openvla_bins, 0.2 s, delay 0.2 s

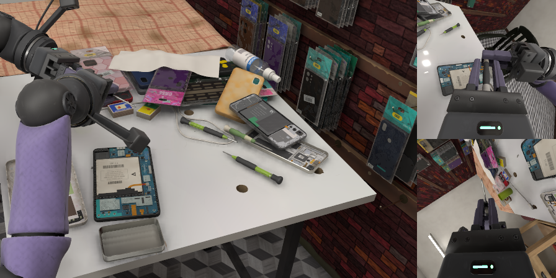R -153 -70 733, 21 -18 96, -43 87 25, 7. L -175 -82 738, 87 47 -11, -22 17 -96, 22. Camera 551, 7 -81 -59

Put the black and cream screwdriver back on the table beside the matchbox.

128 128 128 128 128 128 0 127 127 128 131 126 138 83
